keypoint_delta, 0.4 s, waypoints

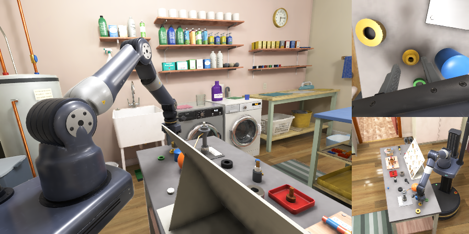R -45 361 886, 0 100 0, 71 0 -71, 45. Base. Camera 1216, -2 23 97, 100 7 0

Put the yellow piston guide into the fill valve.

R500530500
